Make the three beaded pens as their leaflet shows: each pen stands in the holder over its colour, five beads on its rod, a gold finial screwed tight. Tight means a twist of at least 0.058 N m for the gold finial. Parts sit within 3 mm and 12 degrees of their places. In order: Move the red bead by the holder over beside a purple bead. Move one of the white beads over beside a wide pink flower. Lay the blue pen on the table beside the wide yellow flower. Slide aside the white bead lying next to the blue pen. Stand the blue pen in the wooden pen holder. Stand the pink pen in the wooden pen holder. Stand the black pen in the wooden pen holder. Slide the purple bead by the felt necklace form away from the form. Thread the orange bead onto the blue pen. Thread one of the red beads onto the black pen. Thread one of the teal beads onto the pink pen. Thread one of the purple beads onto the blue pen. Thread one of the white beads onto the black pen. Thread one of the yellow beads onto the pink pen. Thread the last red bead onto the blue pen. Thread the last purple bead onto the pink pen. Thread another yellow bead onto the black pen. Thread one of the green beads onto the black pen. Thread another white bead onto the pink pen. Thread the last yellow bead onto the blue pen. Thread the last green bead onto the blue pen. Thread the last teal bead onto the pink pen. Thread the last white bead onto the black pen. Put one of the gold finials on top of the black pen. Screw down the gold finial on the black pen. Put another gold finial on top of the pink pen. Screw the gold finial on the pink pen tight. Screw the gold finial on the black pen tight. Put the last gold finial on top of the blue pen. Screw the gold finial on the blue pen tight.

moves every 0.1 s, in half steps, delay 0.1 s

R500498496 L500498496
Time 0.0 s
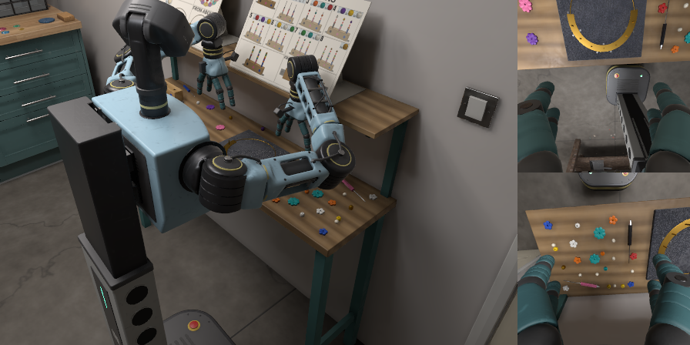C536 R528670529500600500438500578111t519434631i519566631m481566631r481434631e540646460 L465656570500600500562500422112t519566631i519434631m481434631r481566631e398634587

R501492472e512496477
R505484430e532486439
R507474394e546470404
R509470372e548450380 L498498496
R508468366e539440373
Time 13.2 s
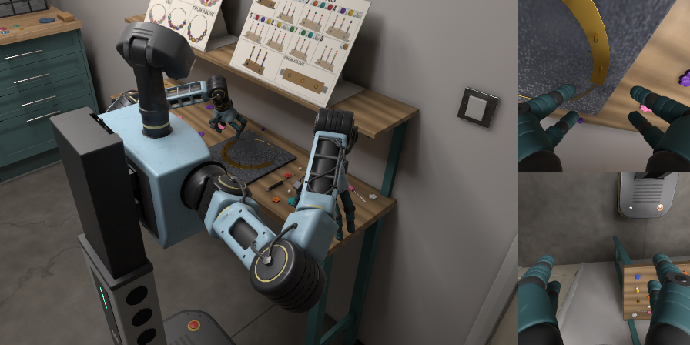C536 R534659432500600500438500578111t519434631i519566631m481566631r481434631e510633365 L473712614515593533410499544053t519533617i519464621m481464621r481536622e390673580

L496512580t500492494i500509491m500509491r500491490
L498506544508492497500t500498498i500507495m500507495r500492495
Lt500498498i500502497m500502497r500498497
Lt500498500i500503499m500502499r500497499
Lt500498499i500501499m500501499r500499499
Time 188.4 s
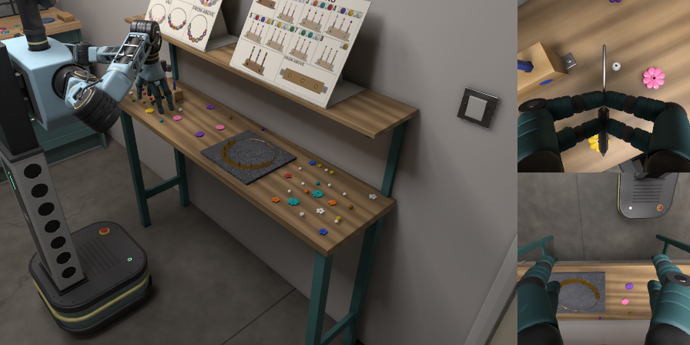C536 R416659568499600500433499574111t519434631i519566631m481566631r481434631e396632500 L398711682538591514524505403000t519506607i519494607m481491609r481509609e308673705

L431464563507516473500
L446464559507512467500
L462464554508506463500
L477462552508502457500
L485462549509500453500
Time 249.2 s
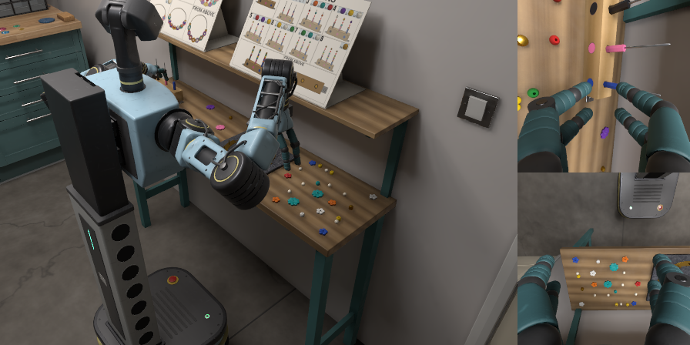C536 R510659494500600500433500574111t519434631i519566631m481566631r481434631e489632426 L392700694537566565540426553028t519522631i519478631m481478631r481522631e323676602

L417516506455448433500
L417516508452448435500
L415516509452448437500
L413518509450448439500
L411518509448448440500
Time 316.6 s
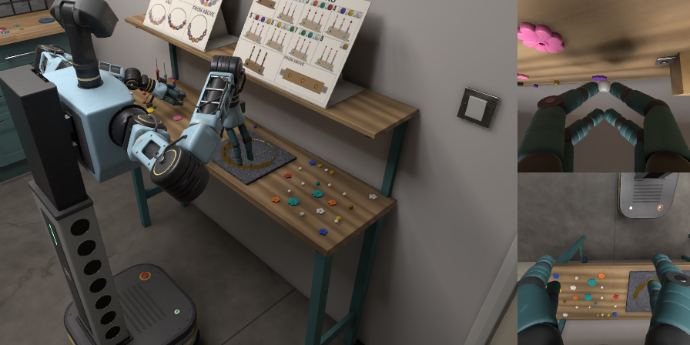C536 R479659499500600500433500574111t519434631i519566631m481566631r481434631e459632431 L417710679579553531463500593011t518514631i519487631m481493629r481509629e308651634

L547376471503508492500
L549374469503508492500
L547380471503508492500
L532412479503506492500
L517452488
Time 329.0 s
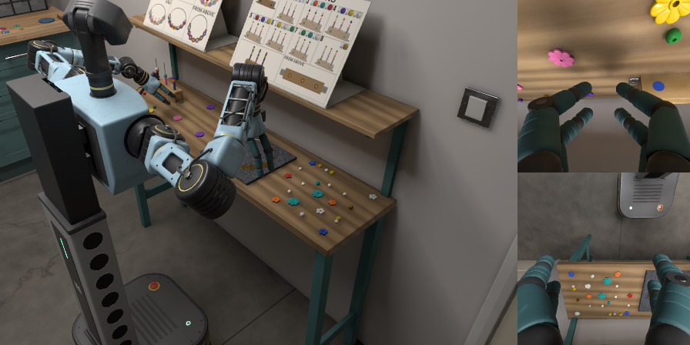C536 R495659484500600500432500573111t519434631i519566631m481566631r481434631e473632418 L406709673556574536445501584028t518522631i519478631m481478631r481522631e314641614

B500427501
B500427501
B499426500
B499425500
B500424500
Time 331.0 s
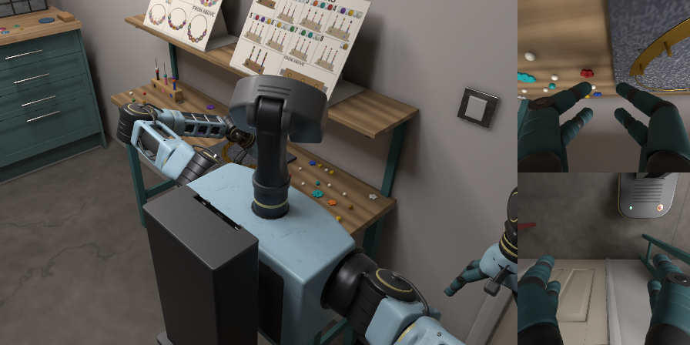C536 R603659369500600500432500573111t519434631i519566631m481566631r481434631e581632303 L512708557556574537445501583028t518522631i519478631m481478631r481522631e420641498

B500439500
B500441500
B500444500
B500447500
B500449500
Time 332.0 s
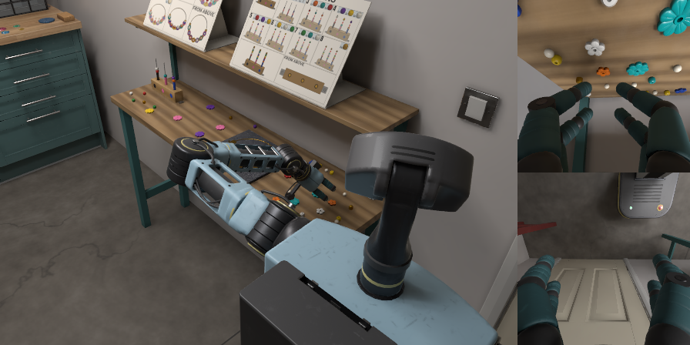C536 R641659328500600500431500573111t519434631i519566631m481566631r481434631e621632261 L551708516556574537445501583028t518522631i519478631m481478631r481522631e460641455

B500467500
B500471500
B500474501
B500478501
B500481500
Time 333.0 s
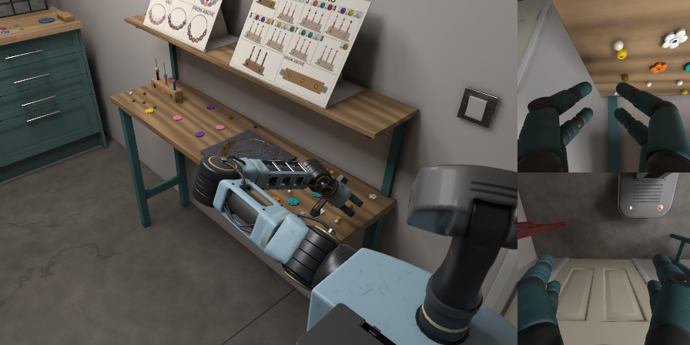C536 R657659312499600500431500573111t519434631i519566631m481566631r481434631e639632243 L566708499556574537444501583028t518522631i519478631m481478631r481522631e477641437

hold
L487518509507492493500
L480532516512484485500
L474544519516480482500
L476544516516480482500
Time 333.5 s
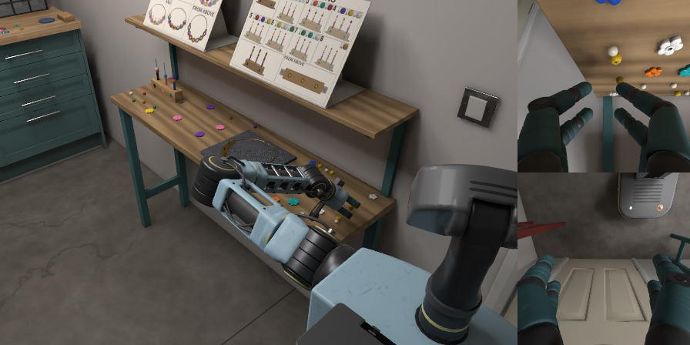C536 R657659312500600500431500573111t519434631i519566631m481566631r481434631e639632243 L564712502557570543440500580028t518522631i519478631m481478631r481522631e476641437

L483540512512484483500
L491534507507490489500
L498528504
L500522502502498498500
L500514500
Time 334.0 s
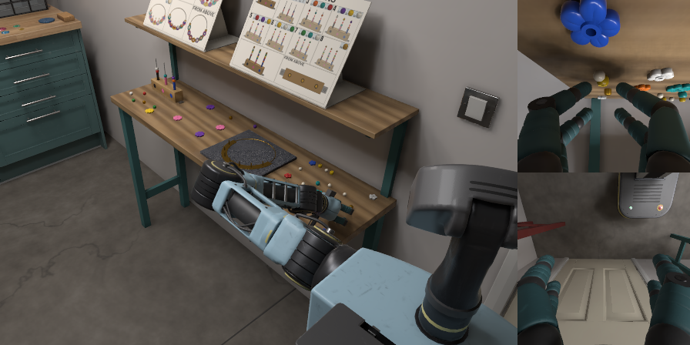C536 R657659312500600500431500573111t519434631i519566631m481566631r481434631e639632243 L562719504559562552433501575028t518522631i519478631m481478631r481522631e476644437

hold
hold
hold
hold
Lt500495500i500505500m500506500r500495500
Lt500490500m500510500
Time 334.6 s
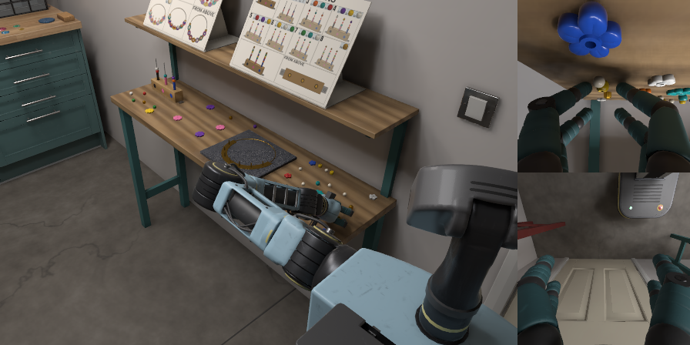C536 R657659312500600500431500573111t519434631i519566631m481566631r481434631e639632243 L562721504559562552433500574026t518521631i519479631m481479631r481521631e477645438

Lt500496500i500505500m500505500r500495500
Lt500495500i500506500m500505500r500495500
Li500506500m500503500r500495500
Li500506500
Lt500497499i500506498m500505499r500496499
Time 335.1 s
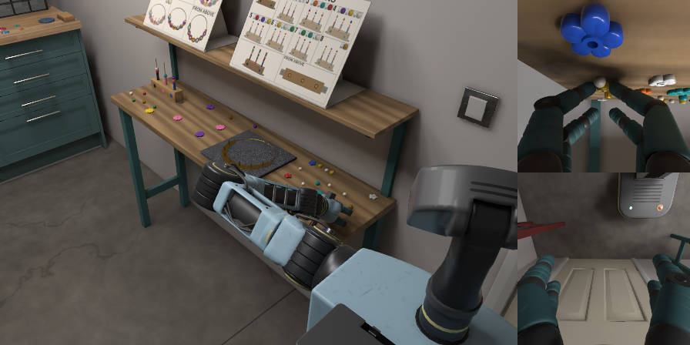C536 R657659312500600500431500573111t519434631i519566631m481566631r481434631e639632243 L562720504559562552433501574014t518513631i519484632m481487631r481514631e477645438

Lt500494497i500511495m500510496r500491496
Lt500491496i500515493m500513494r500487494
Lt500492497i500513495m500509496r500490496
Li500513495m500507497
L500500500t500492497r500493497
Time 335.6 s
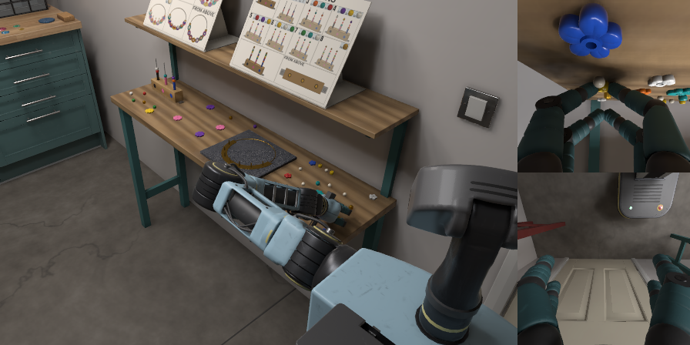C536 R657659312500600500431500573111t519434631i519566631m481566631r481434631e639632243 L562721504559562552433500574009t518511630i519486631m481495628r481507628e477645438

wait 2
L500488498t501494498i500511496m500505498r500495498
L502472498500498498500i500510496m500504498r500496498
L506448501502494498500t500496499i500508497m500502499r500498499
L514426503504490496500t500498500i500504499m500498501r500502501
L525404511504484496500
L538388518505478494500
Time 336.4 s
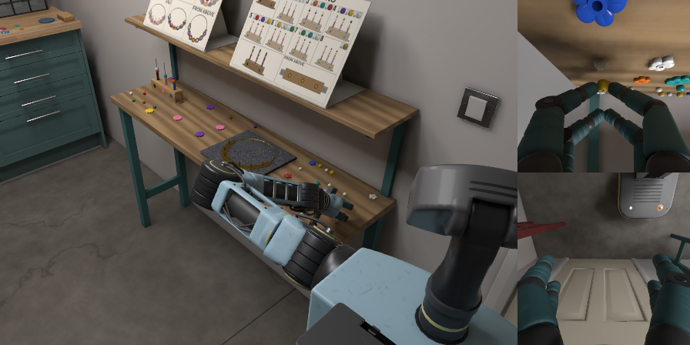C536 R657659312500600500431500573111t519434631i519566631m481566631r481434631e639632243 L562714505557561555431500572010t519512631i519486631m481494629r481508629e476643437

L546378523507474495500t500497499
L550376525507470495500
L552372525509468495500
L550378523507470495500
L537412516507478495500
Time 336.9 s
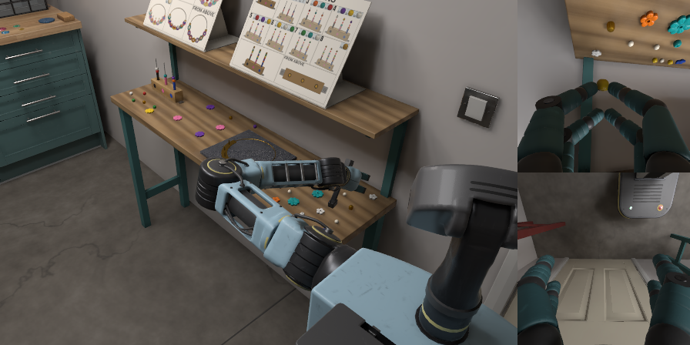C536 R657659312500600500431500573111t519434631i519566631m481566631r481434631e639632243 L571690510548557567419500559011t519512631i519486631m481493629r481509629e478644439

L519450508t500496498i500506498m500502499r500498499
Lt500495498i501507498
Lt500497499i501505499m500501500r500499500
hold
Li501505498
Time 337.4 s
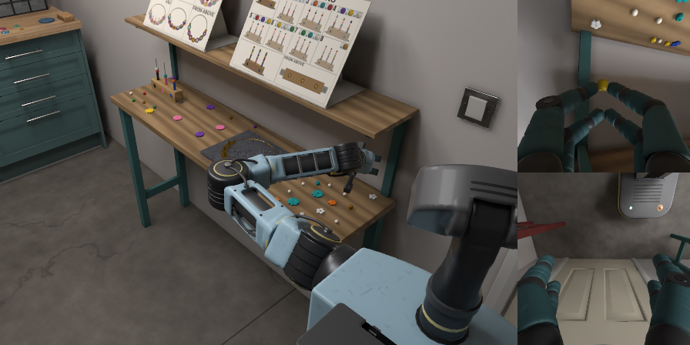C536 R657659312500600500431500573111t519434631i519566631m481566631r481434631e638632243 L576679512543554572414500551010t519512630i519486631m481493629r481508629e482647442

Li501505498
B500503500
B500508500
B500512500
B500516500
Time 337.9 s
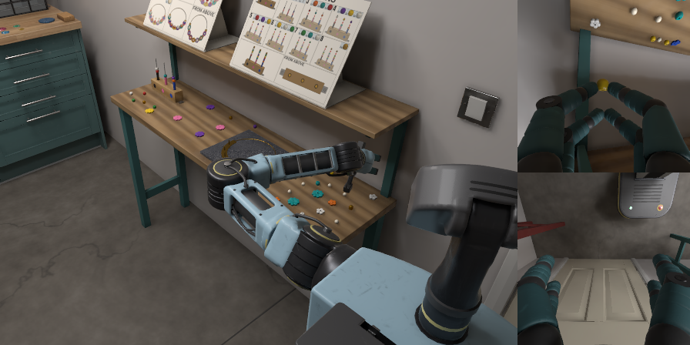C536 R656660313499600500431499573111t519434631i519566631m481566631r481434631e637632244 L575679513543554573414500551010t519512631i519486631m481493630r481508630e481647443

B500520500
B500524500
B500528500
B500532500
B500536500
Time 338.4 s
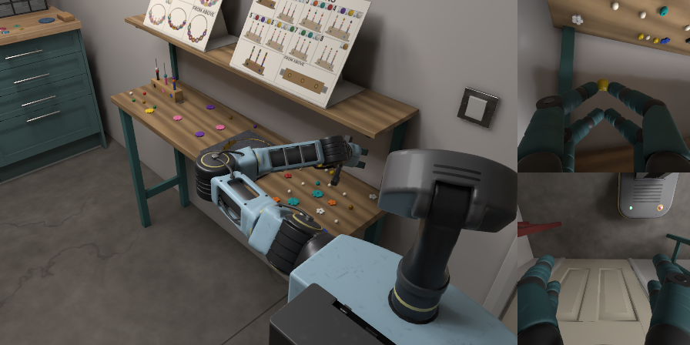C536 R648660321499600500431499573111t519434631i519566631m481566631r481434631e630632253 L567679521543554573414500551010t519512631i519486631m481493630r481508630e473647451

Li501505499 B500539500
Li501505499 B500543500
Li501505498 B499546500
Li501505498 B499549501
Li502505498 B500552501
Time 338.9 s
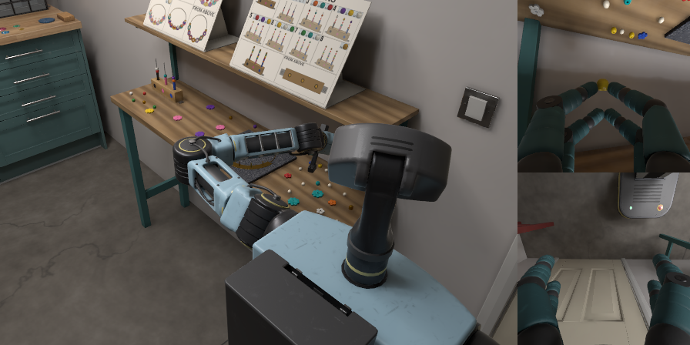C536 R631660339499600500431500573111t519434631i519566631m481566631r481434631e611632272 L550679539543554573414500551010t519512631i519486631m481493630r481508630e454647471

Li502505498 B500555500
Li502505498 B500557500
Li502505498 B500560500
Li502505499 B500563500
Li502505499 B500565500
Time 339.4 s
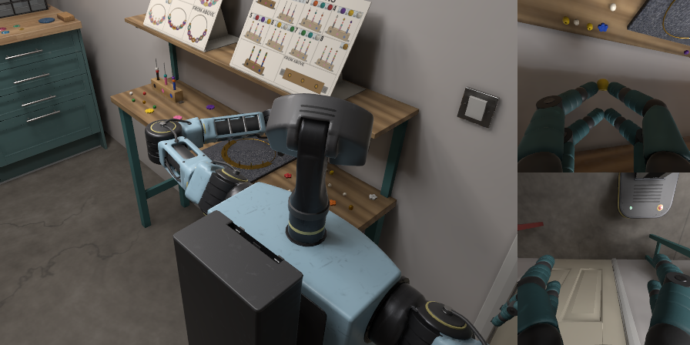C536 R613659359499600500431500573111t519434631i519566631m481566631r481434631e594632290 L531679558543554573414500550010t519512631i519486631m481493630r481508630e437647488

Li502505499 B500566500
Li502505498 B499568500
Li502505498 B499570500
Li502505498 B500571501
Li502505498 B500571501
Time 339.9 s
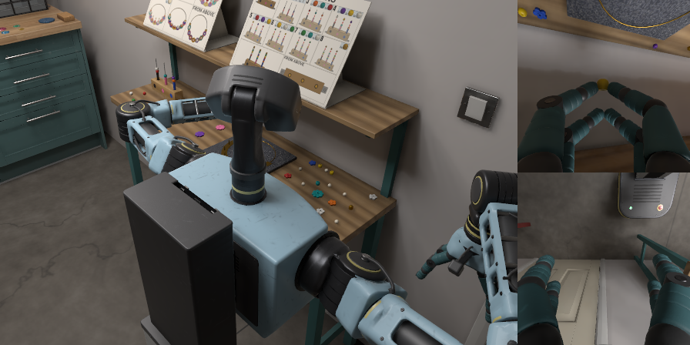C536 R588659384499600500431500573111t519434631i519566631m481566631r481434631e569632316 L506679584543554573414500551010t519512631i519486631m481493630r481508630e412647514

Li502505498 B500572500
Li502505498 B500573500
Li502505498 B500574500
Li502505498 B499574500
Li502505498 B499574500
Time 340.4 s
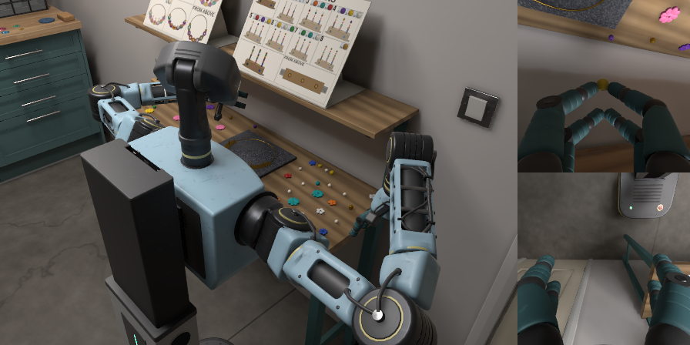C536 R561659413500600500431500572111t519434631i519566631m481566631r481434631e542632344 L479679613543554573414500550010t519512631i519486631m481493630r481508630e385647542

Li502505499 B500573500
Li502505499 B500572500
Li502505499 B500571501
Li502505498 B500571501
Li502505498 B500570500
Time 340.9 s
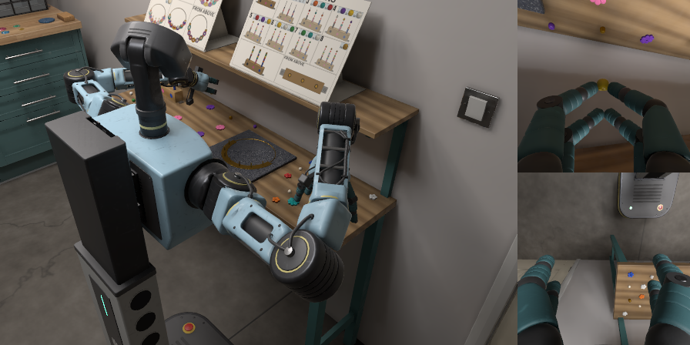C536 R533659441500600500431500572111t519434631i519566631m481566631r481434631e515632372 L452679641543554573414500550010t519512631i519486632m481493630r481508630e358647571

Li502505498 B499568500
Li502505498 B499565500
Li502505498 B500564500
Li502505498 B500562500
Li502505498 B500559500
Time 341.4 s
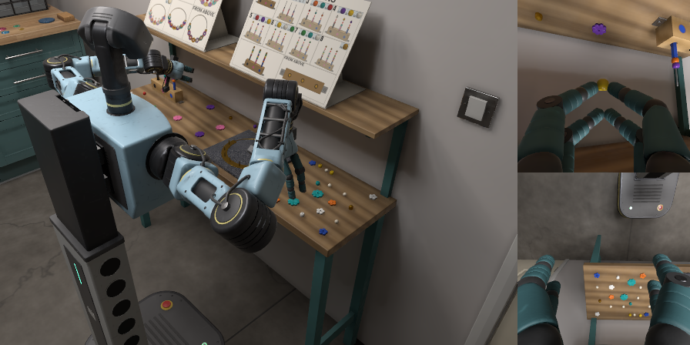C536 R508659467500600500431500572111t519434631i519566631m481566631r481434631e490632398 L426679667543554573414500550010t519512631i519486631m481493630r481508630e333647596

Li502505498 B500557500
Li502505498 B500554500
Li502505498 B500551500
Li502505498 B500548501
Li502505499 B499545501
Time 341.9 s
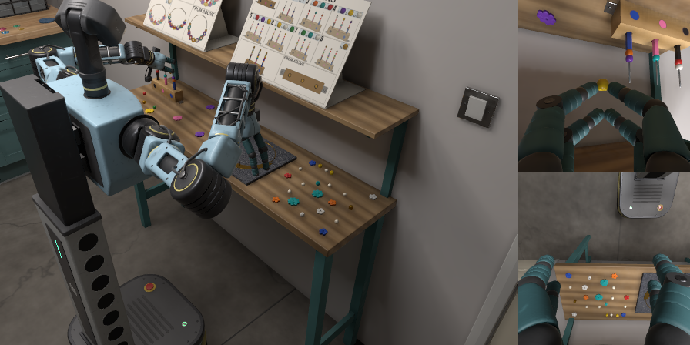C536 R487659489500600500431500572111t519434631i519566631m481566631r481434631e469632420 L405679689543554573414501550010t519512631i519486631m481493630r481508630e312647618

Li502505499 B499542500
Li502505498 B500538500
Li502505498 B500535500
Li502505498 B500531500
Li502505498 B500527500
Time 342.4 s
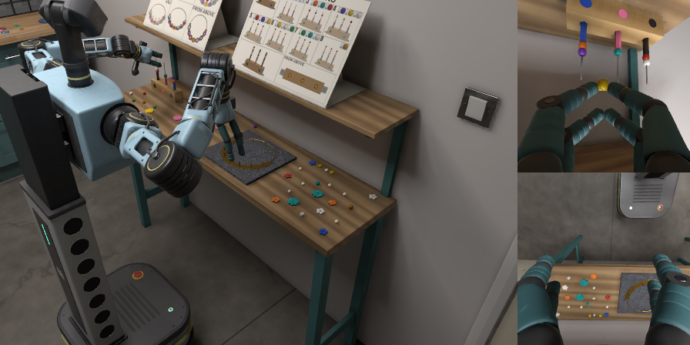C536 R471659506500600500431500572111t519434631i519566631m481566631r481434631e452632438 L389679706542554573413500550010t519512631i519486631m481493630r481508630e294647636

Li502505498 B500523500
Li502505498 B500519500
Li502505498 B500515500
Li502505499 B500511500
Li502505499 B500507500
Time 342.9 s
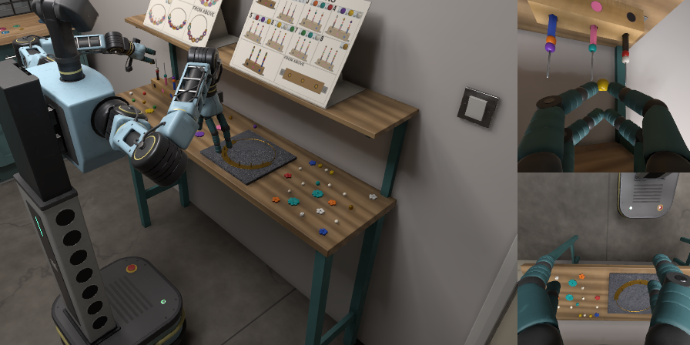C536 R464659513500600500431500572111t519434631i519566631m481566631r481434631e446632444 L381679713542554573413501550010t519512631i519486631m481493630r481508630e288647642

Li502505498
Li502505498
Li503505498
Li502505498
Li502505498
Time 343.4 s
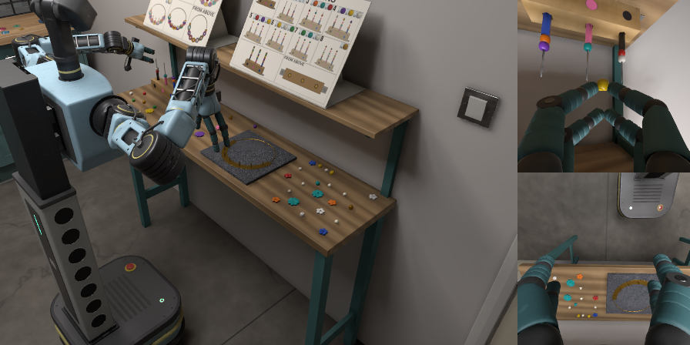C536 R463659514500600500431500572111t519434631i519566631m481566631r481434631e445632446 L381679714542554573413500550010t519512631i519486631m481493630r481508630e287647643

Li502505498
Li502505498
Li502505499
Li502505499
Li502505498
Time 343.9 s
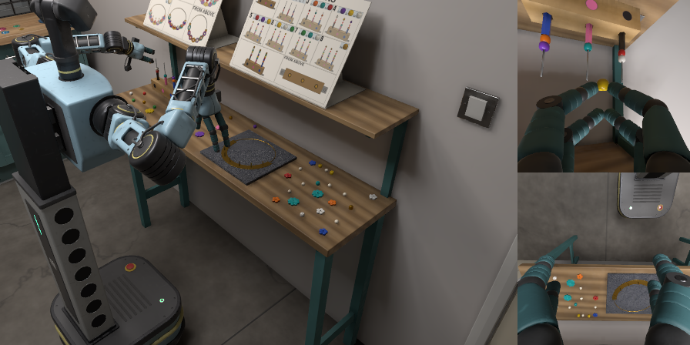C536 R463659514500600500431500572111t519434631i519566631m481566631r481434631e445632446 L381679714542554573413500550010t519512631i519486631m481493630r481508630e287647643

Li503505498
Li503505498
Li502505498
L504498500i502505498
L535498510500502500500i502505498
L570498519500504502500i502505498
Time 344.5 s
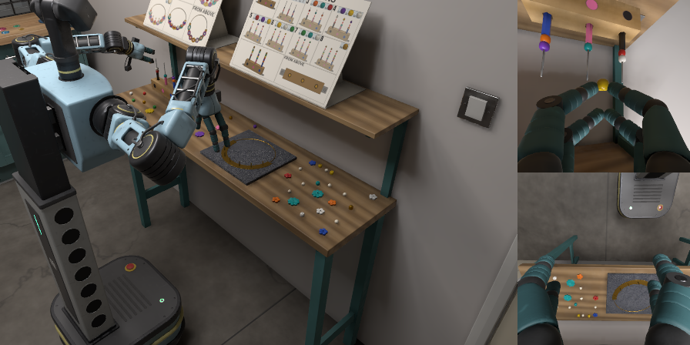C536 R463659514500600500431500572111t519434631i519566631m481566631r481434631e445632446 L381679714542554573413500550010t519512631i519486631m481493630r481508630e287647643

L598498526i502505499
L604500527500504502500i502505499
L577498518500504500500i503505499
Lt499496498i503506497m500502499r500498499
Lt499495498i503507497m500503499r500497499
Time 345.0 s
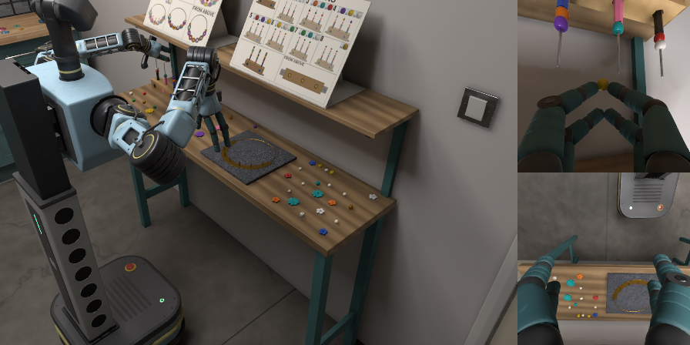C536 R463660515500600500431500572111t519434631i519566631m481566631r481434631e445632446 L399679719544555571415500553009t519512631i519486631m481493629r481508629e304657652

Li503506497m500502499r500498499
Lt500497499i502505498m500501500r500499500
Lr500499500
Lt501501501i500501500
Lt501502501i500499501m500499500r500501500
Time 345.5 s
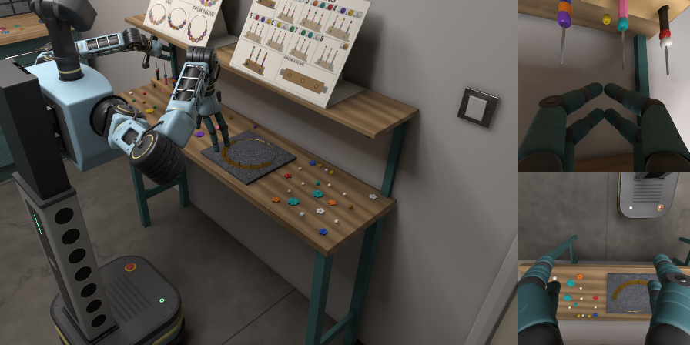C536 R463659514500600500431500572111t519434631i519566631m481566631r481434631e445632446 L399679719544555571415500553001t518508629i519491629m481493630r481508630e304657652

Lt500499500i500503500m500503499r500497499
Li500504499m500504498r500495498
Lt500497499m500505498
Lt500502502i500497502m500496502r500503502
hold
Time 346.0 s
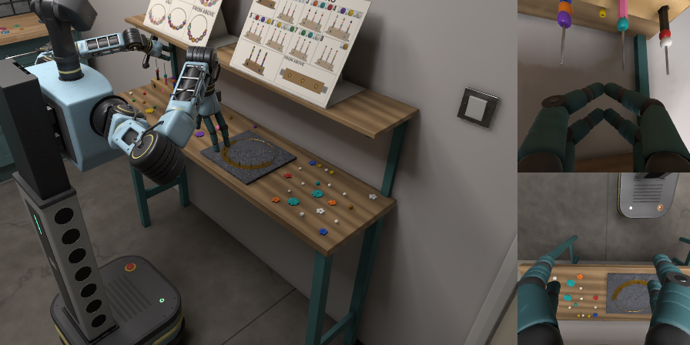C536 R463659514500600500431500572111t519434631i519566631m481566631r481434631e445632446 L399679719544555571415500553000t518508630i519493629m481494630r481508630e304657652

hold
L496508478496514504500t500501500
L492520457491528507500m500499500
L498496502500498498500
L500488518504488496500
